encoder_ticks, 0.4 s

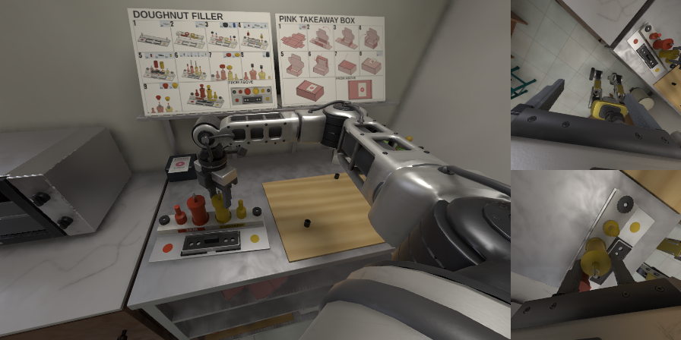R joints 89 44 -91 101 -91 88 -48, 451 -186 128, 0 0 -100, -97 -25 0, 50. L joints 160 39 -119 94 -38 107 -131, 330 200 468, 0 0 -100, 0 -100 0, 110. Torso joints 440. Base. Head -38 36. Camera 109 -53 489, 64 -49 -59, -61 -79 0
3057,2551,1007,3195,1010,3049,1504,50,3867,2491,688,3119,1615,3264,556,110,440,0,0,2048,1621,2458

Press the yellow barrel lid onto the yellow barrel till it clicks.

3040,2550,999,3191,993,3030,1502,40,3863,2487,688,3113,1614,3265,553,110,439,0,0,2048,1622,2457
